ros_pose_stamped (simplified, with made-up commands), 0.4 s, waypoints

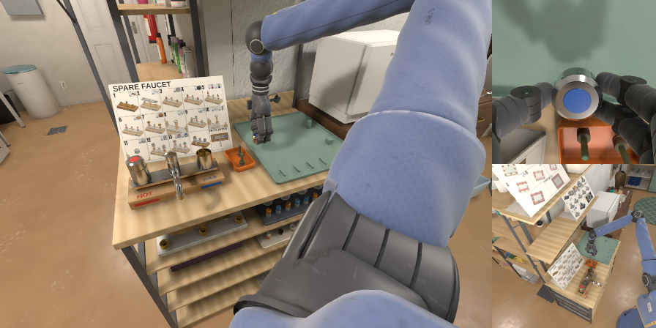R 490 -750 70, 1 0 -100, -82 57 -1, 38, tips 0 -30 176, 15 30 178, -15 30 178. Base. Head -56 37. Camera 101 -81 519, 44 -66 -61, -83 -56 0
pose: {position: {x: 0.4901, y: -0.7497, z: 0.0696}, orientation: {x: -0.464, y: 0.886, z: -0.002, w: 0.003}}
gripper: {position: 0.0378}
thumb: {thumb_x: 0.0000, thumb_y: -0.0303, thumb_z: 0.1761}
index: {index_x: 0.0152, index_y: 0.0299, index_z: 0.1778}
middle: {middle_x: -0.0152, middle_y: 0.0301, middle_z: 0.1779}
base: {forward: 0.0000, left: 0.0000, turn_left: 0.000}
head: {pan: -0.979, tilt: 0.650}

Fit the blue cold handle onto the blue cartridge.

pose: {position: {x: 0.5228, y: -0.6040, z: 0.1399}, orientation: {x: -0.472, y: 0.881, z: 0.000, w: 0.004}}
gripper: {position: 0.0234}
thumb: {thumb_x: 0.0000, thumb_y: -0.0106, thumb_z: 0.1701}
index: {index_x: 0.0152, index_y: 0.0155, index_z: 0.1740}
middle: {middle_x: -0.0152, middle_y: 0.0144, middle_z: 0.1739}
